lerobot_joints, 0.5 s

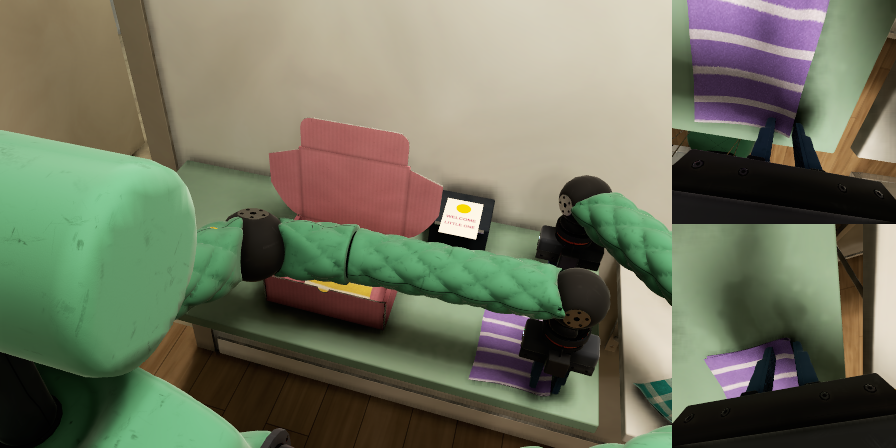R joints 73 60 -83 92 80 -82 37, 808 -469 822, 0 0 -100, -8 -100 0, 25. L joints 70 -16 -88 78 70 -92 88, 567 -448 822, -1 0 -100, -9 -100 0, 25. Torso joints 650. Base. Camera -92 -261 1689, 73 19 -66, 26 -97 0
{"right_j1.pos": 72.9, "right_j2.pos": 60.1, "right_j3.pos": -83.3, "right_j4.pos": 92.0, "right_j5.pos": 80.5, "right_j6.pos": -82.0, "right_j7.pos": 36.8, "right_grip.pos": 23, "left_j1.pos": 70.3, "left_j2.pos": -15.8, "left_j3.pos": -88.5, "left_j4.pos": 78.1, "left_j5.pos": 69.7, "left_j6.pos": -92.1, "left_j7.pos": 87.8, "left_grip.pos": 23, "t1.pos": 649.7, "forward.pos": 0.0, "left.pos": 0.0, "turn_left.pos": 0.0}

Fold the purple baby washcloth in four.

{"right_j1.pos": 75.1, "right_j2.pos": 62.0, "right_j3.pos": -83.8, "right_j4.pos": 95.0, "right_j5.pos": 81.8, "right_j6.pos": -83.4, "right_j7.pos": 10.6, "right_grip.pos": 45, "left_j1.pos": 74.2, "left_j2.pos": -12.0, "left_j3.pos": -88.9, "left_j4.pos": 82.0, "left_j5.pos": 74.0, "left_j6.pos": -91.7, "left_j7.pos": 61.1, "left_grip.pos": 42, "t1.pos": 650.1, "forward.pos": 0.0, "left.pos": 0.0, "turn_left.pos": 0.0}
